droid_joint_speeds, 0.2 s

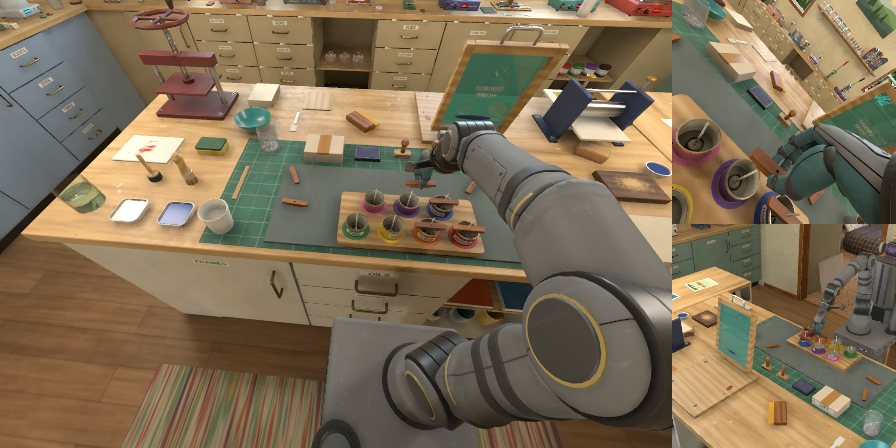R joints -32 -8 -31 116 -7 35 4, 471 3 138, -1 0 -100, 100 0 -1, 12, tips 12 27 104, 20 51 105, 5 52 105. Torso joints 470. Base. Head 6 54. Camera 12 166 572, 58 6 -81, 10 -99 0

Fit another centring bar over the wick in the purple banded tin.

[0.00, 0.05, 0.04, 0.07, -0.02, -0.11, 0.08, 1.00, 0.000, 0.000, 0.000, 0.000, 0.000, 0.000, 0.000, 0.000, 0.000, 0.000, 0.000, 0.000, 0.00, 0.00, 0.00]
